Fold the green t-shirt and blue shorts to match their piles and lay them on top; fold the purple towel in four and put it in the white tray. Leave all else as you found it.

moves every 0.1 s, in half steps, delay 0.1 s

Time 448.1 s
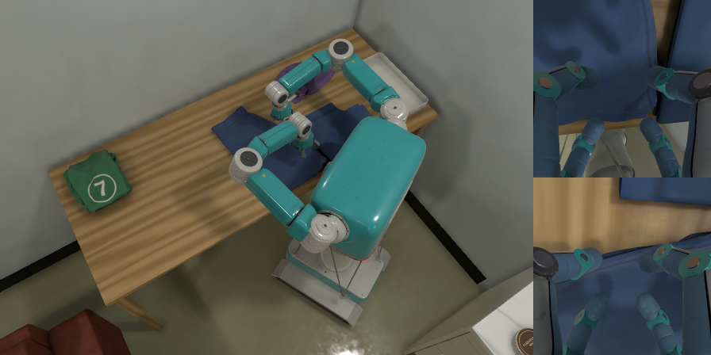C562 R520869511518597513487516402043t500470622i527500621m500527621r473500621e570807541 L539869474518597514513484598051t500533623i532500622m500469622r469500623e482799415

R524498476495502507500t500496501m500507502 L446498474494502510500t500499500i500500501m500499500r499500500
R524498476495502507500 L441500475495502507500i503500501m500497501
R525498475495502507500 L437500475495502507500
R525500475493502508500 L431500478493502508500
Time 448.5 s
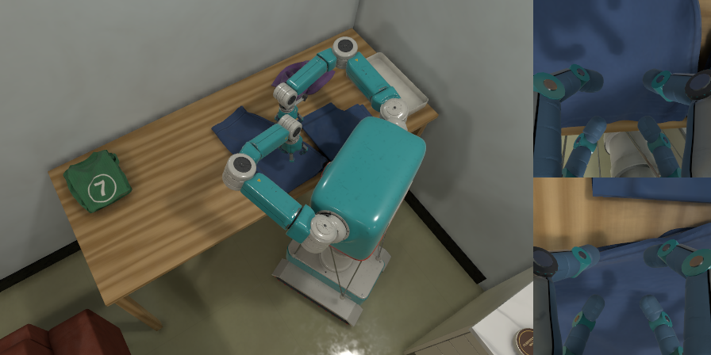C562 R525869506512599509485511402050t500468623i531500623m500531623r469500623e575807544 L526869469513599509515489598048t500531623i530500623m500470622r470500622e477798409

R526500477493502508500 L428500479493502508500
R528500476495502507500 L420500481494502510500
R527502474495502507500e515494508 L415502481496502509500m500499500
R524504473495502507500e515498508 L415504484495502507500e483498468
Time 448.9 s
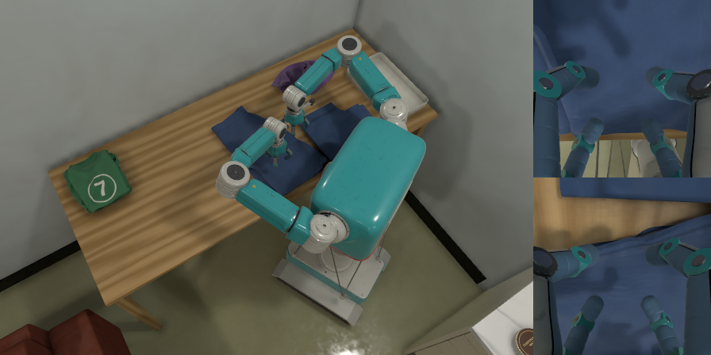C562 R530870501506600505483506402052t500467623i532500623m500532623r468500623e579808546 L509870465506600505518494598051t500533623i532500623m500468623r467500623e472798401

R524502476495502507500 L416504486495502507500
R521502480494502506500 L425502490495502507500
R518502483496502505500 L436502491497500506500
R514502488497500504500 L452502494497500504500
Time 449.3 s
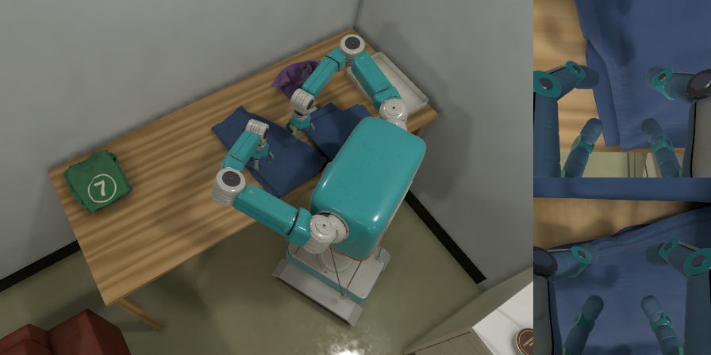C562 R535871496502600501481501402052t500467623i532500623m500532623r468500623e582808548 L491871462502600501519499598052t500533623i532500623m500467623r467500623e469798395

R510500490 L466500495
L483498498499500503500
hold
R502498499
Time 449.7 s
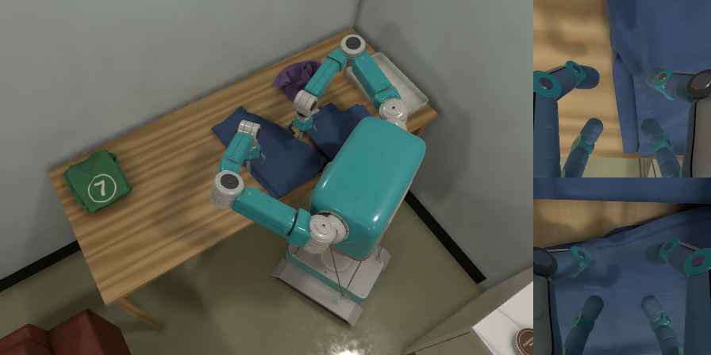C562 R536872495500600500481500402052t500467623i532500623m500532623r468500623e583809548 L485872462500600500519500598052t500533623i532500623m500467623r467500623e468799393

hold
L502498499
R499500503 L501500502
R495504507 L498504505
R489510513 L495510507500498500500
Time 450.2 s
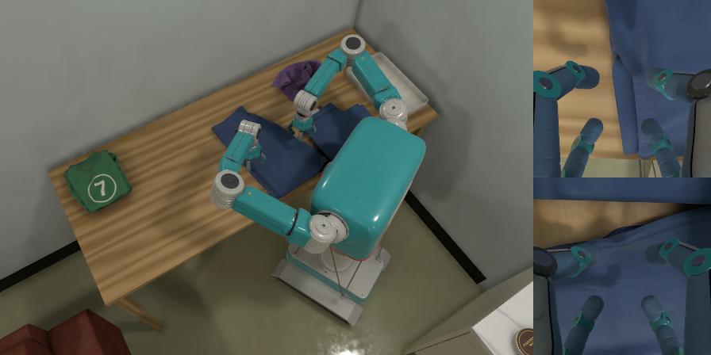C562 R536872495500600500481500402052t500467623i532500623m500532623r468500623e583809548 L485872462500600500519500598052t500533623i532500623m500467623r467500623e468799394

R486514516500498500500 L492514511
R484518517500496500500 L492518511500498500500
R485520519 L493520513500496500500
R486522516501496502500 L492522511
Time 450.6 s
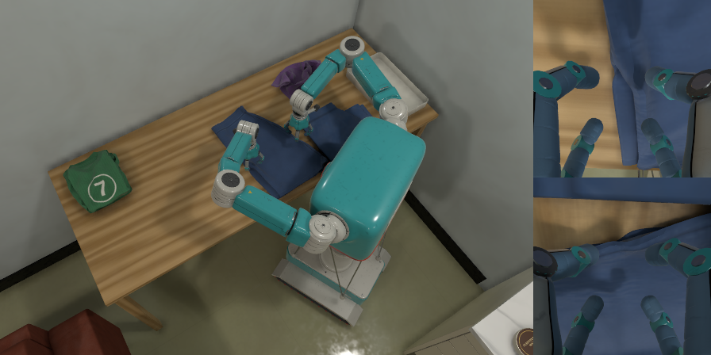C562 R533876499501600500483500401052t500467623i532500623m500532623r468500623e583811548 L483876464500600500517500598052t500533623i532500623m500467623r467500623e469801396

R489522513 L494522510500496500500
R493524508500496500500 L497524506
R497526506 L499526503500498500500
R501528502 L500526500
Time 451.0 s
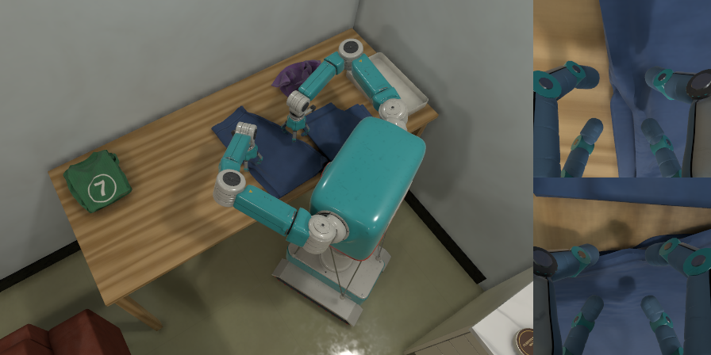C562 R530882502500600500486500401052t500467623i532500623m500532623r468500623e583814549 L482882466500600499515500599052t500533623i532500623m500467623r467500623e469805398

R502526499 L500526500
R501526497 L502526499
R500524500 L502522499
R502518499 L501516497
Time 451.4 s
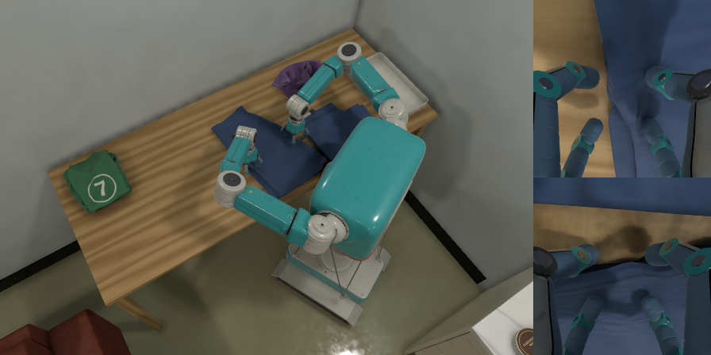C562 R530888502500600500486500401052t500467623i532500623m500532623r468500623e582818548 L482888467500600499515501599052t500533623i532500623m500467623r467500623e469809399

R502510499 L502510499
L502504499
R502500499
hold
Rr499500500
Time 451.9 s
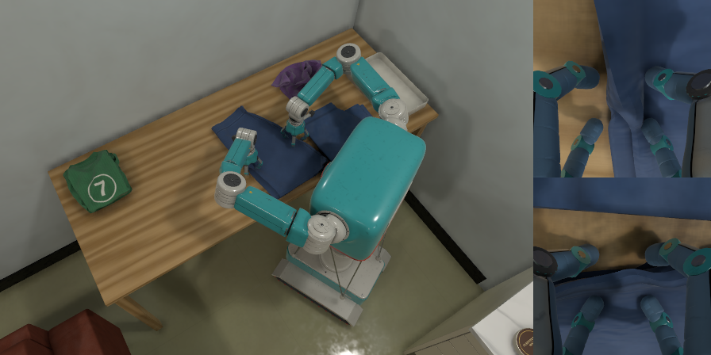C562 R530890502500600500486500401051t500467623i532500623m500532623r468500623e582820548 L482890467500600500515500599052t500533623i532500623m500467623r467500623e469811399

Rm500501501r498500501
R502502499497500504500 L500500500504498498500
R502502499497500506500 L500500500504498495500
R502502499495500507500m500502501 L501500497505500493500
R502502499495500507500 L499502498504500491500
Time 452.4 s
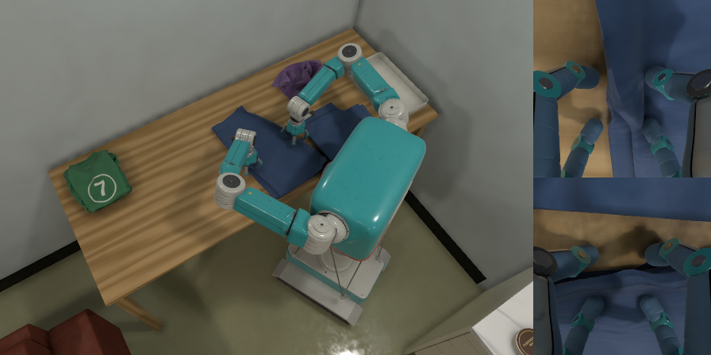C562 R530890502497600498486498401051t500467623i532500623m500532623r468500623e584820549 L482890467502600501514498599052t500533623i532500623m500467623r467500623e469811398

R502502499 Lr500500501
Rm500503501
Rr498500501
hold
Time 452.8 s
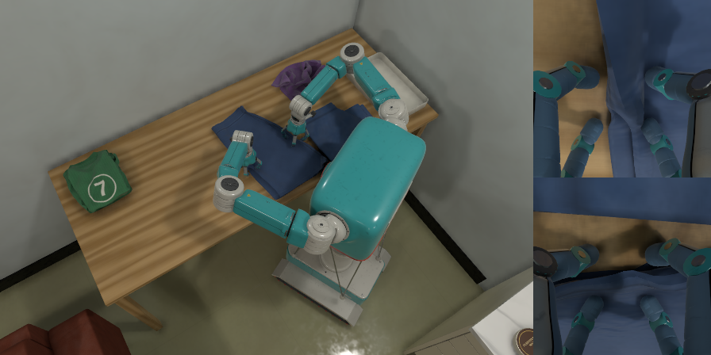C562 R530890502494600496486495401051t500467623i532500623m500532623r468500623e586821550 L482891466506600503514496599052t500533623i532500623m500467623r468500623e468813397

Rt500503500i496500500m500497500r503500500 Lt500496500i497500500m500504500r504500500
R502502499t500504500m500496500r505500500 L502502499i496500500r506500500
R502504499t500504500i496500500m500495500r505500500 L502504499t500495500i496500500m500504500
R502504499t500504500i496500500r505500500 L502504499t500495500i496500500m500504500r506500500
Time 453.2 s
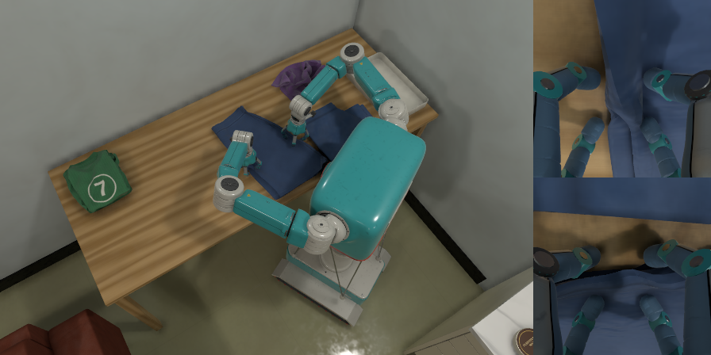C562 R530890502494600496486495401047t500470623i530500623m500531623r469500623e586821550 L482891467506600503514496599047t500530623i530500623m500470623r469500623e468813397

R500504500t500504500i496500500m500496500r505500500 L503504501t500495500i496500500m500504500r506500500
R499504498502500499500t500504500i496500500m500495500r505500500 Lt500495500i496500500m500504500r506500500
R499504498t500504500i496500500r506500500 L503504501t500495500i496500500m500504500r506500500
R499504498t500504500i495500500m500496500 Lt500495499i496500500m500504500r506500499
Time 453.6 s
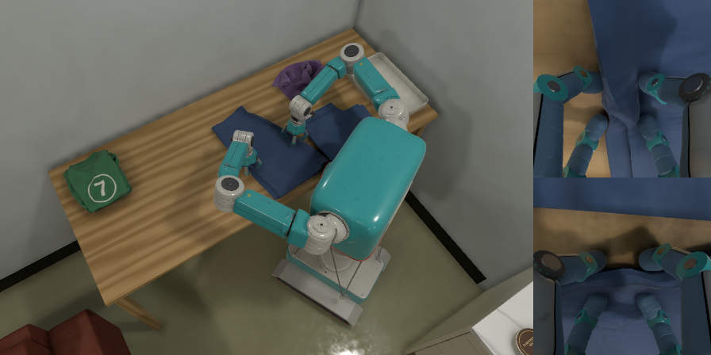C562 R530891501493600496486495401039t500475623i526500623m500527623r473500623e586821550 L482891467507600504514495599039t500526623i526500623m500474623r473500624e468813397

Rt500504500i495500500m500496500r506500500 L503504501t500494499i496500500m500504500r506500499
R499504498t500504501i495500500r506500500 Li496500500m500504500r506500499
Rt500504501i495500500m500496501r506500500 L503504501t500495500i495500500m500505500r505500500
R501506497t500505500i495500500m500496501r506500500 L503504501t500495500i495500500m500505500r505500500
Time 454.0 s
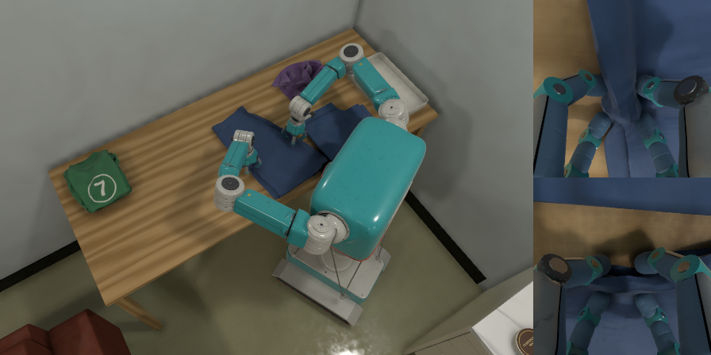C562 R529890501493600496486495401032t500479623i522500623m500524623r476500624e585821549 L483891467507600504514495599031t500522623i522500623m500478623r477500623e468813397

R501506497t500506499i494500499m500496500r502500499 L503504501t500499500i495500500m500505500r505500500
R499506498t500506500i494500500m500495500r501500499 L503506501i494500500m500506500r506500500
R498506496t500505500i494500500m500495500 L503506501t500500499i493500499m500507499r506500499
Rt500505500i494500500m500497500 L504506503i492500499m500508499r501500499
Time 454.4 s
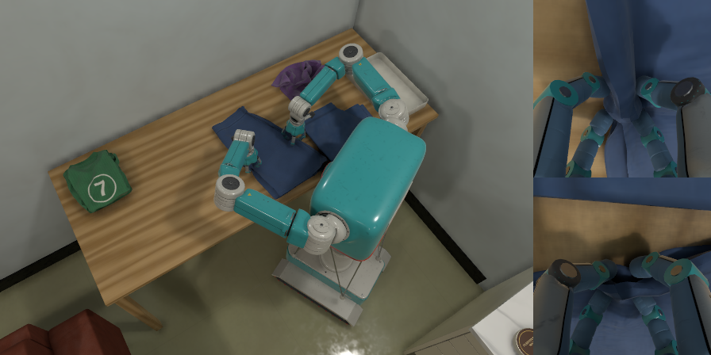C562 R529890501493600496486495401022t500486623i517500623m500521623r478500623e585821549 L483890468506600504514495599028t500522624i520500624m500480624r480500624e468813398

R497506499t500505500i493500499m500501500 L504506503i491500498m500508498
Rt500505500i493500499 Lt500498499i495500498m500505498r503500499
Rt500505500i493500499 Lt500485493i477500486m500522486r522500489
Rt500506499i493500499 Lt500473484i463500470m500536470r537500474
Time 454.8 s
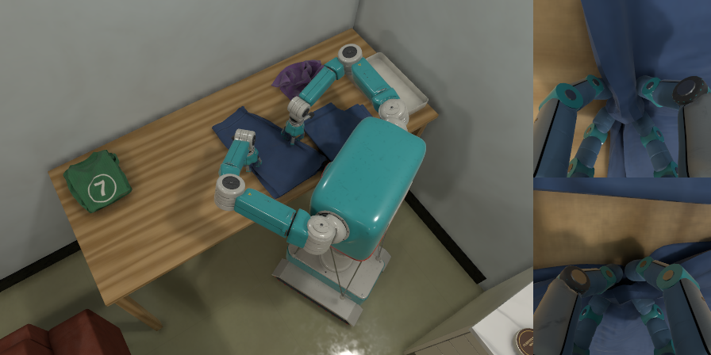C562 R528890500494600496486495401015t500491624i512500624m500520623r479500623e584821549 L483890468506600504514496599025t500522623i517500625m500484624r480500623e469813398

Rt500506500i493500499 Lt500468477i460500459m500540459r540500462
Rt500506500i496500499 Lt500472479i467500466m500535464r536500466
Rt500505499 Lt500475481i468500467m500534466
Rt500514490i477500485m500480491r520500491 Lt500477483
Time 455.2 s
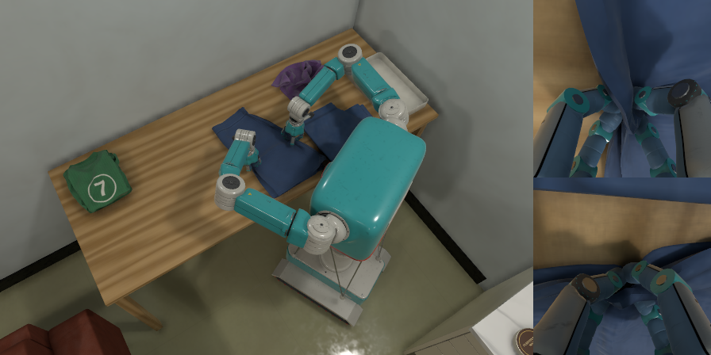C562 R528890500494600496486496401011t500497624i509500625m500521623r479500623e584821549 L484891468506600504514495599006t500512618i505500618m500493619r489500619e469813398

Rt500525478i462500467m500464476r536500476
Rt500530469i456500450m500458462r541500463
Rt500528471m500461464r536500466
Rt500528472m500462465r536500467
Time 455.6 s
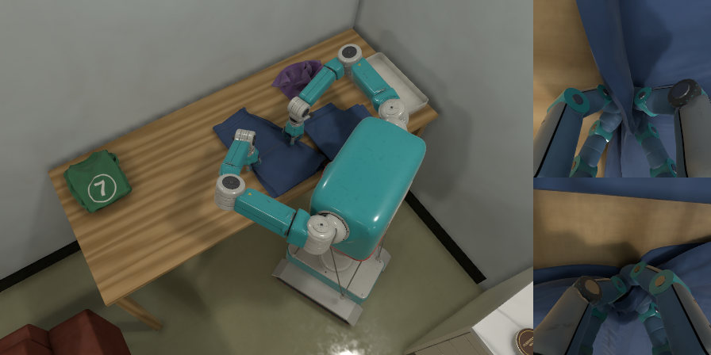C562 R528891500494600497486496401000t500502621i507500624m500515621r487500620e584821549 L484891468506600504514495599006t500512618i505500618m500493619r489500620e469813398

hold
hold
hold
R502496499 L501496497
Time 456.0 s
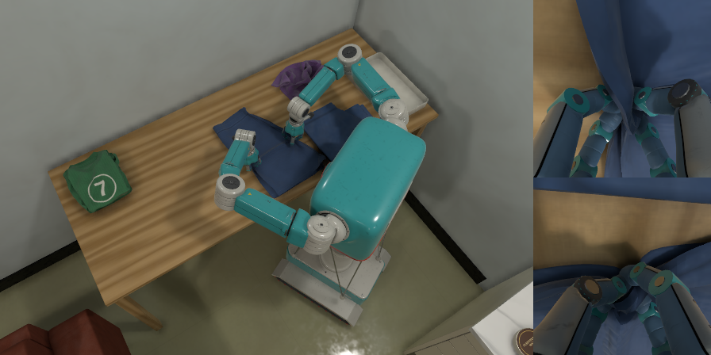C562 R528891500494600497486496401000t500502621i507500624m500515620r487500620e584821549 L484891468506600504514495599006t500512618i505500618m500493619r489500620e469813398

R502486499 L501486497
R503474501i458500451 L501472497
R503462501e504474503 L501462497
R502456499e500472500 L502456499
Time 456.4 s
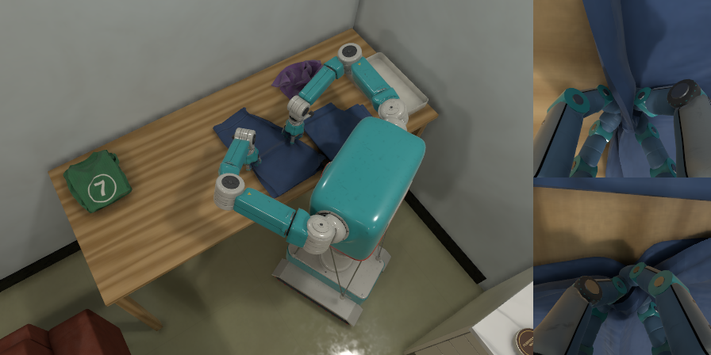C562 R528888500494600496486496401000t500502621i506500623m500515620r487500620e584820549 L484888468506600503514496599005t500512618i505500618m500493619r489500620e469811398

R501454497m500463466e500472500 L500454500
R502456499 L500456500
R502458499 L502458499
R502466499 L502464499
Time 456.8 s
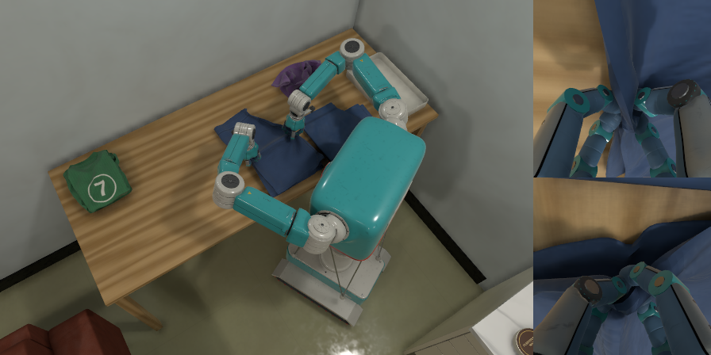C562 R528879500494600497486496401000t500502621i507500623m500514620r487500620e584814549 L484879468506600503514496599005t500512618i505500618m500493619r489500620e469806397

R502476499 L502474499
R500486500 L502486499
hold
R502496499
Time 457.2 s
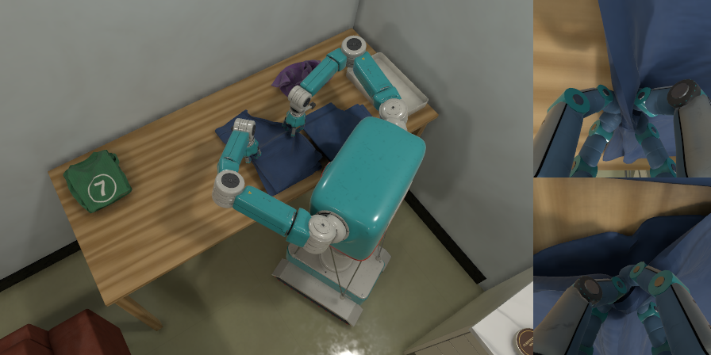C562 R528874500494600497486496401000t500502621i507500623m500514620r487500620e585811549 L484874468506600503514496599005t500512618i505500618m500493619r489500620e469803396

L499496498
hold
R502498499
hold
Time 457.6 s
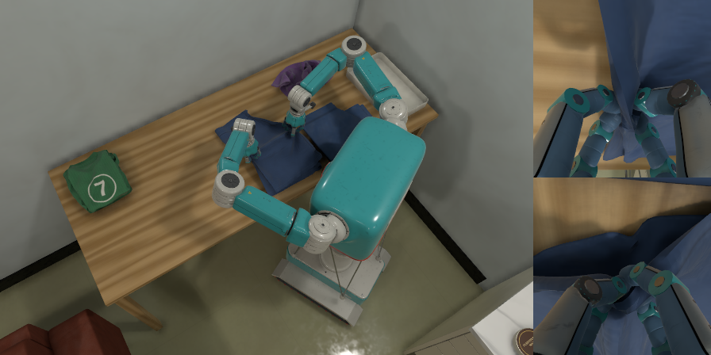C562 R528874500494600497486496401000t500502621i507500623m500514620r487500620e585811549 L484874468506600503514496599005t500512618i505500618m500493619r489500619e469803396

hold
R502504499 L502504499
R503512501501500497500 L502512499
R504520500 L502520499
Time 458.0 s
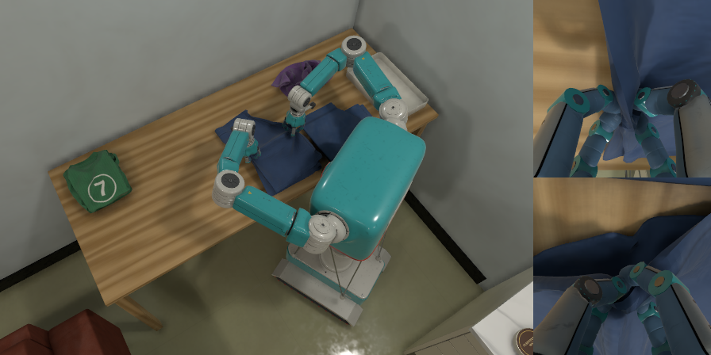C562 R528875500494600497486496401000t500502621i507500623m500514620r487500620e585811549 L484875468506600503514496599005t500512618i505500618m500493619r489500619e469804396

R505526502503500496500 L502526499
R505530502503500496500 L504532498
R504530503503500496500 L502532499
R504530503503500496500 L502530499
